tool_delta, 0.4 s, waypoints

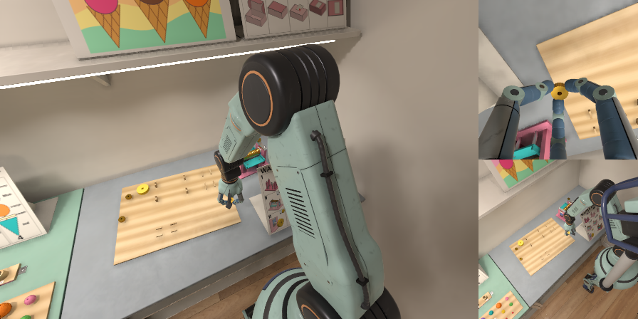R -33 660 395, 0 100 0, -86 0 52, 20, tips 0 -16 146, 16 10 146, -17 10 146. Base. Camera 754, 0 72 69, 100 0 0

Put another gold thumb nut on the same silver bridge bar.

R441547437500500459485t500510495i486492493m514492492 B500500500
